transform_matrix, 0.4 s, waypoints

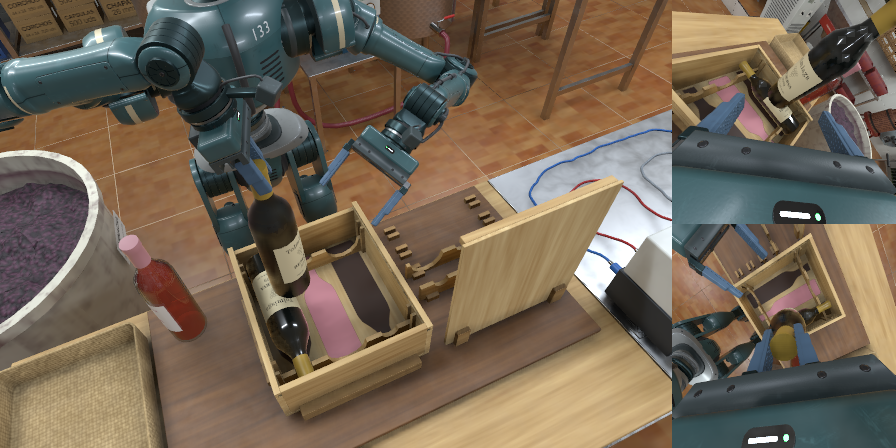R 459 -47 426, 9 26 -96, 96 -29 1, 28. L 441 92 288, 29 -84 -46, -75 -50 43, 104. Base. Camera 950 -92 876, -61 18 -77, 39 92 -9
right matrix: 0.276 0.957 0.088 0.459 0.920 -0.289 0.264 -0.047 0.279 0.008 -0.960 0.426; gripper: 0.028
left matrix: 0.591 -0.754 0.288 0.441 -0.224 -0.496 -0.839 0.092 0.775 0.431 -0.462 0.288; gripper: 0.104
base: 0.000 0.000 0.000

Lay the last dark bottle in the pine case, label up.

right matrix: 0.261 0.962 0.084 0.456 0.925 -0.274 0.265 -0.049 0.278 0.009 -0.961 0.430; gripper: 0.000
left matrix: 0.367 -0.904 0.219 0.447 -0.180 -0.300 -0.937 0.063 0.913 0.304 -0.273 0.281
